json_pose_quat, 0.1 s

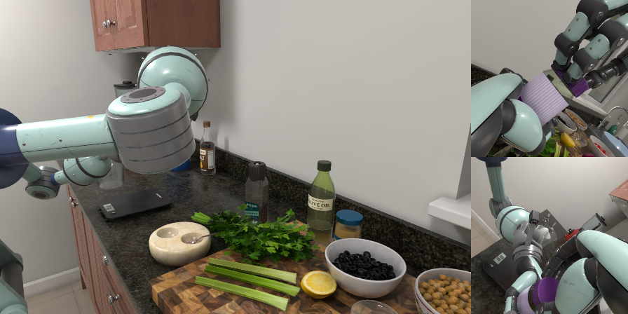R 471 -33 307, 16 23 -96, -15 97 21, 32, tips 13 21 124, 23 67 125, 7 71 125, -10 43 55. L 477 -68 227, -12 -96 -24, -97 17 -19, 0, tips 23 -62 99, 24 -60 122, 5 -29 87, -8 -29 83. Camera 178 -847 486, 54 80 -28, 83 -56 -1
{"right": {"position": [0.471, -0.033, 0.307], "rotation": [0.087, -0.064, 0.988, 0.112], "gripper": 0.032, "thumb": [0.013, 0.021, 0.124], "index": [0.023, 0.067, 0.125], "middle": [0.007, 0.071, 0.125], "ring": [-0.010, 0.043, 0.055]}, "left": {"position": [0.477, -0.068, 0.227], "rotation": [0.421, 0.459, -0.639, 0.451], "gripper": 0.000, "thumb": [0.023, -0.062, 0.099], "index": [0.024, -0.060, 0.122], "middle": [0.005, -0.029, 0.087], "ring": [-0.008, -0.029, 0.083]}}

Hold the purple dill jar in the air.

{"right": {"position": [0.472, -0.032, 0.309], "rotation": [0.110, -0.268, 0.953, 0.091], "gripper": 0.017, "thumb": [0.019, 0.066, 0.105], "index": [0.020, 0.047, 0.118], "middle": [0.005, 0.048, 0.115]}, "left": {"position": [0.472, -0.068, 0.225], "rotation": [0.436, 0.442, -0.656, 0.429], "thumb": [0.026, -0.084, 0.079], "index": [0.021, -0.044, 0.115], "middle": [0.005, -0.025, 0.077], "ring": [-0.007, -0.024, 0.073]}}
